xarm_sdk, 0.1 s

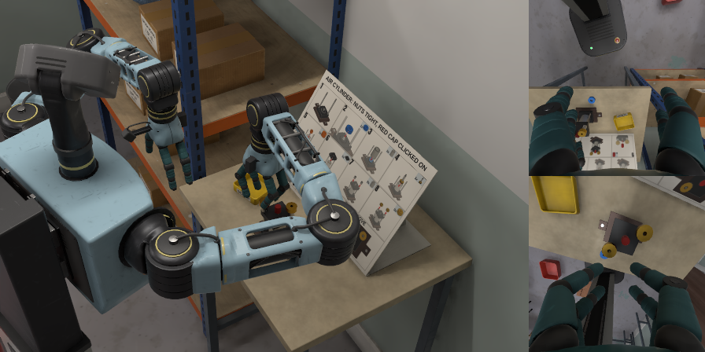R 411 -94 175, -9 -1 -100, 8 -100 0, 34, tips 19 -25 131, 19 25 131, -19 25 131, -19 -25 131. L 292 75 231, 0 0 -100, 26 97 0, 112, tips 19 66 131, 19 -66 131, -19 -66 131, -19 66 131. Base. Camera -333 -857 1255, 51 51 -69, 72 -70 1
right.set_servo_cartesian([411.0, -93.7, 174.8, 179.8, 5.0, 4.6])
right.set_gripper_position(260)
right.move_thumb(18.5, -25.1, 130.9)
right.move_index(18.6, 25.2, 131.1)
right.move_middle(-18.6, 25.2, 131.1)
right.move_ring(-18.6, -25.2, 131.1)
left.set_servo_cartesian([292.1, 75.0, 231.2, 179.8, -0.2, 164.9])
left.set_gripper_position(850)
left.move_thumb(18.6, 66.0, 131.1)
left.move_index(18.6, -66.1, 131.0)
left.move_middle(-18.6, -66.1, 131.0)
left.move_ring(-18.6, 66.0, 131.1)
base.move(0.0, 0.0, 0.0)

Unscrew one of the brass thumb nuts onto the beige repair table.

right.set_servo_cartesian([410.7, -93.9, 174.9, 179.8, 5.0, 4.5])
right.set_gripper_position(267)
right.move_thumb(18.6, -25.4, 131.0)
right.move_index(18.6, 25.9, 131.3)
right.move_middle(-18.6, 25.9, 131.3)
right.move_ring(-18.6, -25.9, 131.3)
left.set_servo_cartesian([291.1, 68.6, 231.8, 179.9, -0.3, 164.8])
base.move(0.8, 3.0, 0.3)
